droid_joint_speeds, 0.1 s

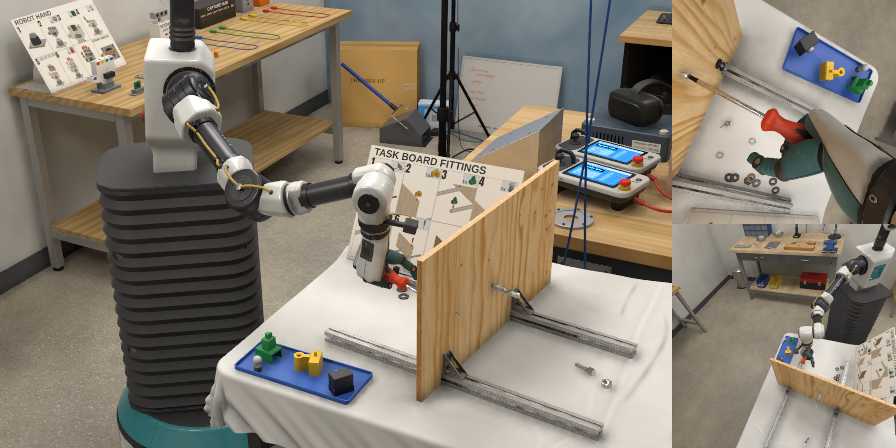R joints 42 56 62 51 -107 121, 455 -629 885, 53 43 -73, -60 -42 -68, 0, tips 53 18 120, 18 27 94, 6 35 68, -9 34 61, -21 38 58. Torso joints 275. Base. Camera 180 -2319 1853, 8 90 -44, 99 -11 -3

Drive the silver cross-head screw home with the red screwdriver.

[-0.10, 0.19, -0.09, 0.66, 0.25, 0.12, 0.99, 0.000, 0.000, 0.000, 0.000, 0.000, 0.000, 0.000, 0.000, 0.000, 0.000, 0.000, 0.000, 0.000, 0.000, 0.000, 0.000, 0.000, 0.000, 0.00]
